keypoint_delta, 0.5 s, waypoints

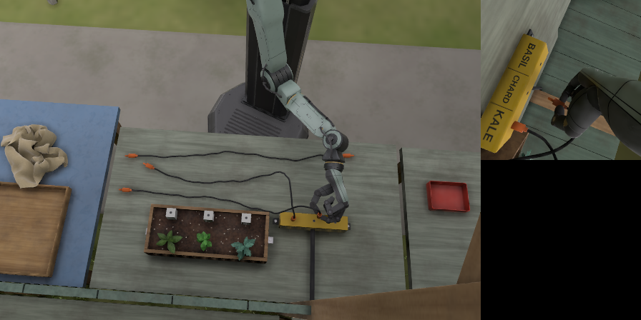R 258 1318 284, -67 29 -69, 71 -4 -70, 2, tips 25 40 128, 24 69 131, 8 54 75, -14 52 67. Base. Camera 1457, 0 94 35, 100 0 0

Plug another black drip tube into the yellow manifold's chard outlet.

R499524496498496500491499506t501506498i501493497m500500500r500500500 B500500500
